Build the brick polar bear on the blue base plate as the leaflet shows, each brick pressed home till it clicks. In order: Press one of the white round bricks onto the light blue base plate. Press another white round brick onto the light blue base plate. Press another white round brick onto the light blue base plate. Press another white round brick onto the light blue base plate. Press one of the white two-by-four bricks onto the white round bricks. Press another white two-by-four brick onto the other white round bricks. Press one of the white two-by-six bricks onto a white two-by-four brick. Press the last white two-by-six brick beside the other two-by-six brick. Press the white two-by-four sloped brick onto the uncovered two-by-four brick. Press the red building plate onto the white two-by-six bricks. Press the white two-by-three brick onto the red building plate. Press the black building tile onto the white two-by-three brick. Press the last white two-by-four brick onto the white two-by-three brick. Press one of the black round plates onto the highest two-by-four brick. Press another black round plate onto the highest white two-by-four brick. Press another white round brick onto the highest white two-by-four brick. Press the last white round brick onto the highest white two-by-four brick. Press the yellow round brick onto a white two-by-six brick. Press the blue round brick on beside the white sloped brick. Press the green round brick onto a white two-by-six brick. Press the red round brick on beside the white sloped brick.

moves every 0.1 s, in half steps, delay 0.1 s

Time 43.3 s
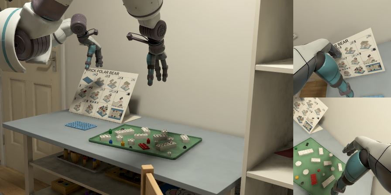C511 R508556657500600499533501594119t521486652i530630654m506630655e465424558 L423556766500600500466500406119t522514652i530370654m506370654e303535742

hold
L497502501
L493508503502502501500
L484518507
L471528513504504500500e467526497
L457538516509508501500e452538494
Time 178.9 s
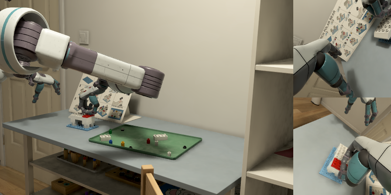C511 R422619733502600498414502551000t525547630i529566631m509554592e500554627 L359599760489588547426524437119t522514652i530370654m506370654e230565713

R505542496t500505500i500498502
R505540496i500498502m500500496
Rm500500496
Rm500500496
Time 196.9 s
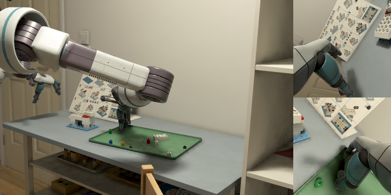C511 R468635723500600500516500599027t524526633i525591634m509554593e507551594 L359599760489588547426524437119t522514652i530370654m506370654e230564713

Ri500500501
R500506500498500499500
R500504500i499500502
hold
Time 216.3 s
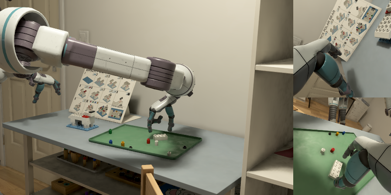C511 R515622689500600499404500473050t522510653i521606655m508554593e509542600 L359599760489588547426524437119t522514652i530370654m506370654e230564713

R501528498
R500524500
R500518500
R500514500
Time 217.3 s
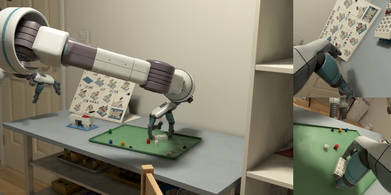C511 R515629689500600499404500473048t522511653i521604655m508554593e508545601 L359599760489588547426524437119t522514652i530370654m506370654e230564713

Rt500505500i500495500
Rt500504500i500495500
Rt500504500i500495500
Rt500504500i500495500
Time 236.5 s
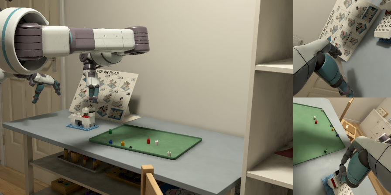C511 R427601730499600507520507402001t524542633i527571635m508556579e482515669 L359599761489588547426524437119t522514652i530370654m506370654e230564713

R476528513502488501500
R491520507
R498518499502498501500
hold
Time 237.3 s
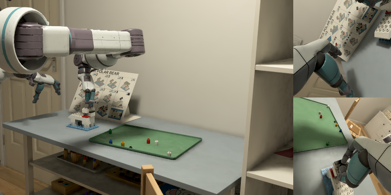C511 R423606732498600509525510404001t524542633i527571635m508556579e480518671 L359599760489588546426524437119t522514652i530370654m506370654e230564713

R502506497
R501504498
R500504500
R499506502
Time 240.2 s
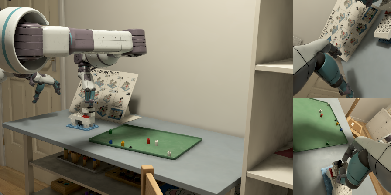C511 R423604732497599512525512404010t524536633i526579635m508554590e481518670 L359599760489588547426524437119t522514652i530370654m506370654e230564713

Rm500500502
hold
Rt500502500i500499500m500500501
Rt500505500i500495500
hold
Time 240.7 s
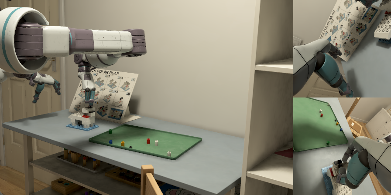C511 R423604732497599512525512404008t524538633i526578635m508554593e481518670 L359599760489588547426524437119t522514652i530370654m506370654e230564713

Ri500495500
Rt500502500i500495500
Rt500502500i500495500
Rt500503500i500495500
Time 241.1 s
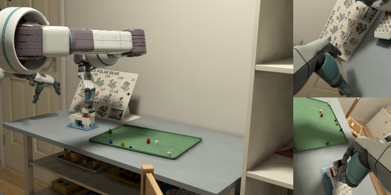C511 R423604732497599512525512404001t524542633i527572635m508554593e481518670 L359599760489588547426524437119t522514652i530370654m506370654e230564713

Rt500504500i500495500
Rt500504500i500495500
Rt500504500i500496500
R500504500t500504500
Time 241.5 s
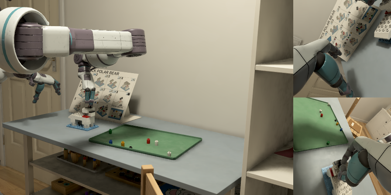C511 R423604732497599512525512404000t524546634i528566636m508554593e481518670 L359599760489588547426524437119t522514652i530370654m506370654e230564713

R499512502t500504500i500499500
R499518502t500500499
R502520501t501502498i501497498m500500499
R502518501i500497499m500500496
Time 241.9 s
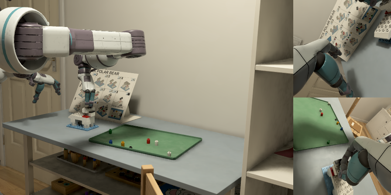C511 R423606732497599512525512404000t524548633i528565634m508554593e481520670 L359599760489588547426524437119t522514652i530370654m506370654e230564713

hold
Rt500503499i500498501m500500496
R501512503t500505498i500497500m500500496
R501510503t501506498i501496500m500500496
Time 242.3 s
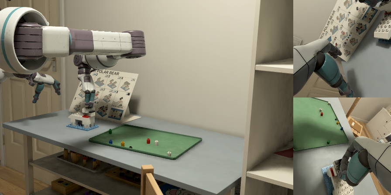C511 R423607732497599512525512404000t524548632i528564633m509555588e481520670 L359599760489588547426524437119t522514652i530370654m506370654e230564713

Rm500500496
Rm500500496
Rm500500496
Rm500500496
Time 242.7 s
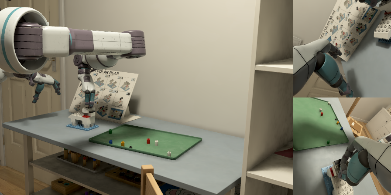C511 R423607732497599512525512404000t524549633i529563633m509555582e481520670 L359599760489588547426524437119t522514652i530370654m506370654e230564713

R501502503t501505498
R501500503t501502499i499500500m500500501
R502500501t500498500i498506501m500500507
R502486501t500495500i498510501m500498510
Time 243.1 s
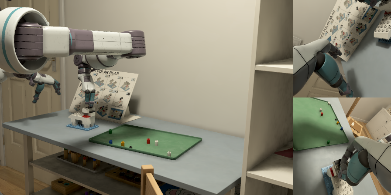C511 R423606733497599512525512404000t524548633i528565634m509554582e481520670 L359599760489588546426524437119t522514652i530370654m506370654e230564713

R500470500t500495500m500500505
R500464500m500500503
R500468500m500500503
R500482500m500500503
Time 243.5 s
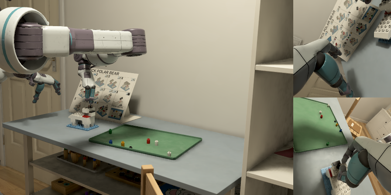C511 R423599733497599512525512404000t524543633i527574635m509554589e482517669 L359599760489588547426524437119t522514652i530370654m506370654e230564713

Rm500500503
R500502500m500501502
hold
Rt500500501
Rt500496506i498506507
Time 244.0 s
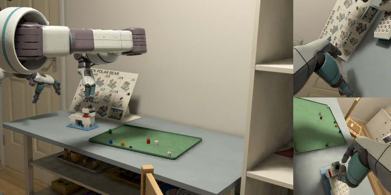C511 R423599733497599512525512404001t524543633i527574635m509554593e482517669 L359599760489588547426524437119t522514652i530370654m506370654e230564713

Rt500481516i496523517
Rt502460520i495543518
Rt498455514i497543510
Rt500466505
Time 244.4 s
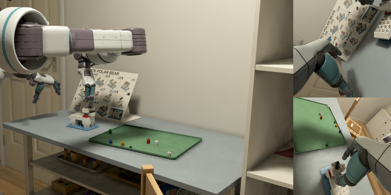C511 R423599733497599512525512404058t525507654i521615655m509554593e482517669 L359599760489588547426524437119t522514652i530370654m506370654e230564713

Rt497480498i500514498
Rt498491497i500507498
hold
hold
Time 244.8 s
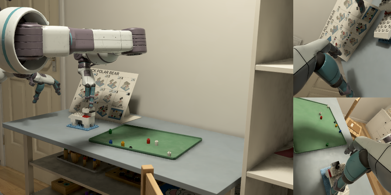C511 R423599733497599512525512404084t522486652i521627654m509554593e482517669 L359599760489588547426524437119t522514652i530370654m506370654e230564713

hold
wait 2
R502486497500510500500t500507502i500496501
R505472491498524499500t500510502i500493501e508484491
R515466479497538501500t500513502i500491500e522484476
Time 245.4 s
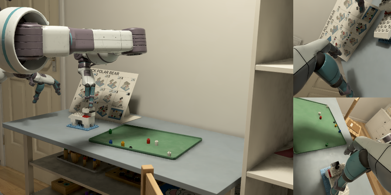C511 R424597732498599512520512403078t521489652i522621655m509554593e483515668 L359599760489588546426524437119t522514652i530370654m506370654e230564713

R527470463497550501500t500510501i500493499e539494454
R541478443497560501500i500496498e553498431
R553480427496564502500i500496499e567496405
R562486412495566504500t500488498i500494500e572500384
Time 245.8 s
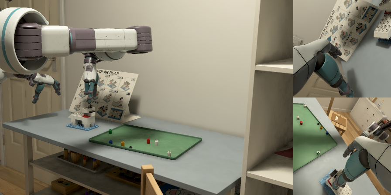C511 R430591723503599510481511402060t522503655i522612655m509554593e494513654 L359599761489588547426524437119t522514652i530370654m506370654e230564713

R568492403495564504500t500488499i500491500e571504366
R571492401495560504500i500489500e564502354
R572498399495556504500i500489500e555504351
R572506399495554504500i500490500e545508343
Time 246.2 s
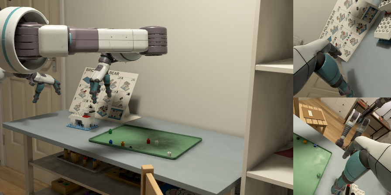C511 R445589701505600506438508422067t521491653i522601655m509554593e508514623 L359599760489588547426524437119t522514652i530370654m506370654e230564713

R572510399497554505500i501490500e533508340
R571518401497558505500i501489500e521506337
R569532404497562505500i501489500e508512339
R563548414497564505500t500503501i500498500e497510349
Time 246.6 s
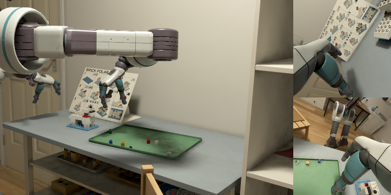C511 R461592680504600502411504455061t521490653i523588655m509554593e513516588 L359599760489588546426524437119t522514652i530370654m506370654e230564713

R554562425498562503500t500509501i500496499m500500498
R540572445500556504500t500503500i500497500m499500500
R527578463501548503500t500503499i501495500m500500501
R518574478501536503500t499503499i500497500m500500501
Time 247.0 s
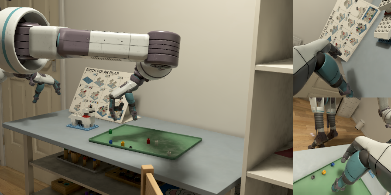C511 R471606665501600499400501499052t522496654i523583655m508554592e511518565 L359599760489588547426524437119t522514652i530370654m506370654e230564713

R511564490502526501500t500508500
R504548498502516501500t500510500
R501534498t500511500
R500518500500502500500t500511500
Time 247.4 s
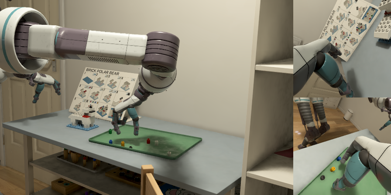C511 R473619662500600499401500516043t522505653i523581655m509554593e510519563 L359599760489588546426524437119t522514652i530370654m506370654e230564713

Rt500511500
Rt500511500
Rt500512500
Rt500512500
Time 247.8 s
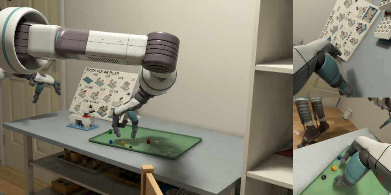C511 R473620662500600499401500517029t522518653i523581655m509554593e510519563 L359599760489588547426524437119t522514652i530370654m506370654e230564713

Rt500512500
Rt500512499
Rt500502499i500497499
Rt500504499i501494499m500500497
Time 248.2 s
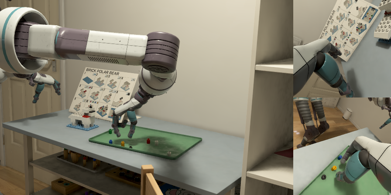C511 R473620662500600499401500517015t522532653i523581655m509554593e510519563 L359599760489588547426524437119t522514652i530370654m506370654e230564713

R498502496t500501500i500501500m500500501
R497504486t500503501m500500501
R497510482503500499500t500499501i500503501
R497520486t500502500i500497500m500500499
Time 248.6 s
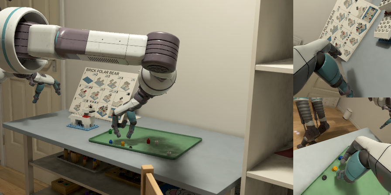C511 R473621661500600499401500517013t522534653i523580654m509554593e510519561 L359599760489588546426524437119t522514652i530370654m506370654e230564713

R497528493t500501500i500501501m499500500
R500528500t500502500i500501500m499500500
R502522501m500500501
R500516500
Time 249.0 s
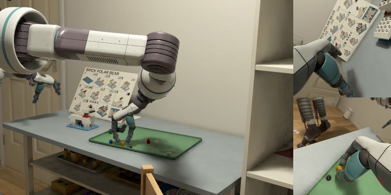C511 R472626659500600500401500516012t522535653i524580655m508554593e510520562 L359599760489588546426524437119t522514652i530370654m506370654e230564713

R500512500
hold
hold
hold
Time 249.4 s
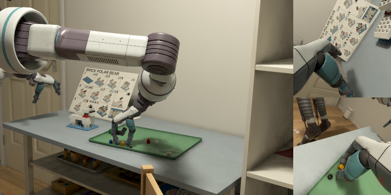C511 R472628659500600500401500517012t522535653i524580655m508554593e510520563 L359599760489588547426524437119t522514652i530370654m506370654e230564713

Rt500504500i500498500
Rt500506500i500496500
hold
Rt499505500i500496500
Rt499505500i500496500
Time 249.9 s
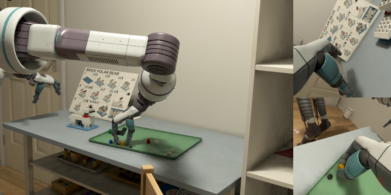C511 R472628659500600500401500517004t522541654i524577655m508554593e510520563 L359599760489588547426524437119t522514652i530370654m506370654e230564713

Rt499505500i500496500
Rt500502499i500499499m500500499
Rt501505498i501496498m500500498
Rt501509497i501492498m500499496
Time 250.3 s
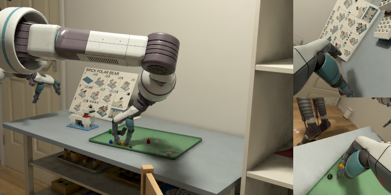C511 R472628659500600500401500517002t521543653i524575654m508554593e510520563 L359599760489588547426524437119t522514652i530370654m506370654e230564713

Ri501491498m500499496
Rm500500496
Rt501509497i501491497m500500496
Rm500500496
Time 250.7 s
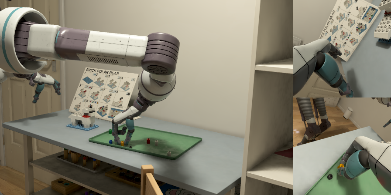C511 R472628659500600500401500517001t521543653i524574655m509554588e510520563 L359599760489588547426524437119t522514652i530370654m506370654e230564713

Rt502510497m500500496
hold
Ri501492498m500500496
R500498500
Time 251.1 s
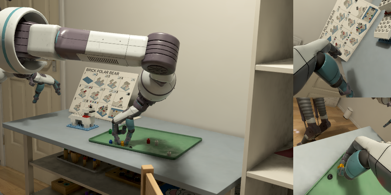C511 R472628659500600500401500517001t521543653i524574654m509554583e510520563 L359599760489588547426524437119t522514652i530370654m506370654e230564713

R498496503m500500496
R498494508
R498496515m500501498
R498500520
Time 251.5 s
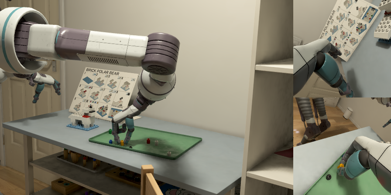C511 R472627661500600500401500517001t521543653i524574655m509554579e510520564 L359599760489588547426524437119t522514652i530370654m506370654e230564713

R496500519
R497500517
R498500515
R498502511
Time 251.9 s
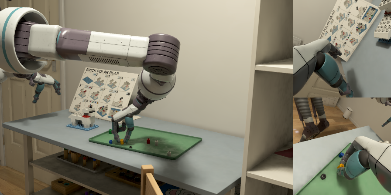C511 R471628665500600500401500517001t521543653i524574655m509555579e511521568 L359599760489588547426524437119t522514652i530370654m506370654e230564713

R500504504
R499504502
hold
hold
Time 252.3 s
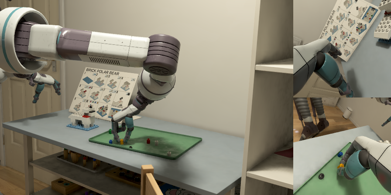C511 R471628666500600500401500517001t521543653i524574655m509555579e511522569 L359599760489588547426524437119t522514652i530370654m506370654e230564713

Rt501508498i501493498m500501500
Rt501503499i501497499
Rt500499500i500501500m500499500
Rm500499500
Rt500499500
Ri500501500
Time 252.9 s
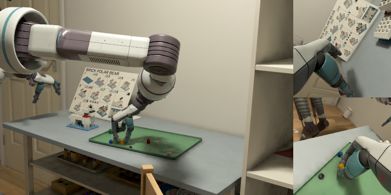C511 R471628666500600500401500517003t521542653i524576655m509555579e511522569 L359599760489588547426524437119t522514652i530370654m506370654e230564713

Rt500498500i499502500
Rt500493500i499506500m500500502
Rt500494500m500500505
Ri499503500
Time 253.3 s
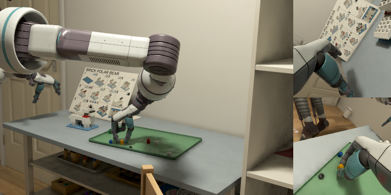C511 R471628666500600500401500517009t521538653i523580655m509555580e511522569 L359599760489588547426524437119t522514652i530370654m506370654e230564713

Rm500499509
Ri500499500m500500506
Rm500501505
R500490500m500500503
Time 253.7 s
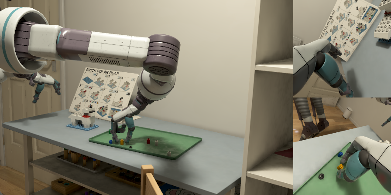C511 R471628666500600500401500517012t521535653i523581655m509554589e511522569 L359599760489588547426524437119t522514652i530370654m506370654e230564713

R500476500m500500503
R500470500
R500472500m500500502
R500482500
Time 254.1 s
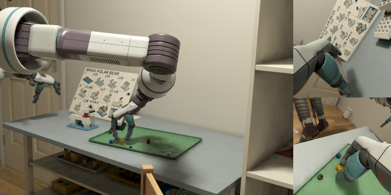C511 R471623666501600500401500517012t521535653i523581655m509554592e511520567 L359599760489588547426524437119t522514652i530370654m506370654e230564713

hold
hold
hold
Rt500496501i499505501
Rt500483503i499519503
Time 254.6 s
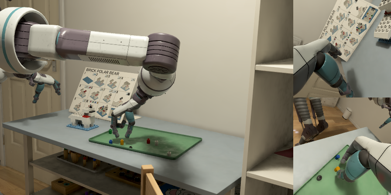C511 R471622666500600500401500517012t521535653i523581655m509554593e511520566 L359599760489588546426524437119t522514652i530370654m506370654e230564713

Rt500470502i498532501
Rt500460499i499540497
Rt501469497i500530495
Rt501479496
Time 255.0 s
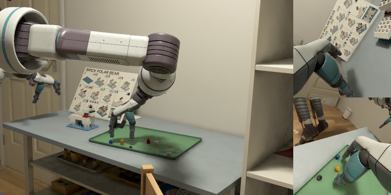C511 R471622666500600500401500517067t521500655i521619656m509554593e511520566 L359599760489588547426524437119t522514652i530370654m506370654e230564713

hold
hold
hold
hold
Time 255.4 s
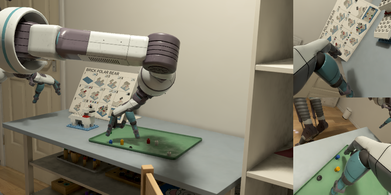C511 R471622666500600500401500517084t522486652i522626654m509554593e511520566 L359599760489588547426524437119t522514652i530370654m506370654e230564713

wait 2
R502490497500506500500t500507502i500497501
R509482493499512502500t500510502i500494501
R523482481499520502500t500513501i500491500
R536490471500526500500t500512500i500490500
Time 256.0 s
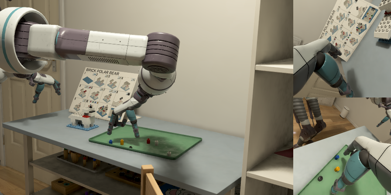C511 R474619664500600499403500525070t522496654i522619655m509554593e510519561 L359599760489588546426524437119t522514652i530370654m506370654e230564713

R545500464500528500500t499509499i499490499
R543506463500526500500t499509500i499490500
R533512473500524500500t500509500i500490497
R521518485500518500500t500509496i501490491
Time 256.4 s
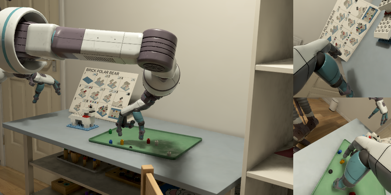C511 R482620657500600499410500544052t521508653i521606654m509554593e507516550 L359599760489588547426524437119t522514652i530370654m506370654e230564713

R511522493500512500500t501510489i502490486
R504522498t502510485i503491484
R500512500501502498500t502507487i503491489
R500504500t502506490i502491495
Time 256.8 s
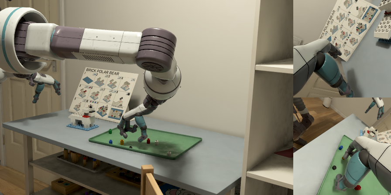C511 R484624656500600499413500549032t524521639i524592636m509554593e506516549 L359599760489588546426524437119t522514652i530370654m506370654e230564713

Rt500507494i501490499
R500500500t500510497i500495500
Rt500510499i501495500
Ri500498500
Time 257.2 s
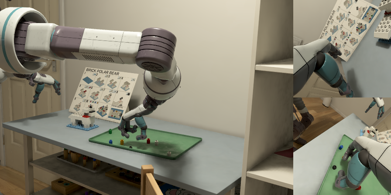C511 R484624656500600500413500549018t524531634i525584635m509554593e506516549 L359599760489588547426524437119t522514652i530370654m506370654e230564713

Rt500501499
Rt500500499
Rt500501500
Rt500500499i500497499m500500499
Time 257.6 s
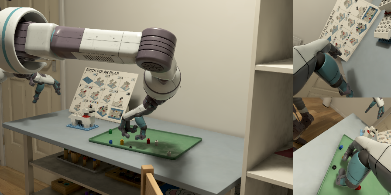C511 R484624656500600500413500549013t524534633i526581635m509554592e506516549 L359599760489588547426524437119t522514652i530370654m506370654e230564713

Rt500500501i500499500m499500500
Rt500501500
Ri500501500m500500501
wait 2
R498502496
R493506489
R492514486
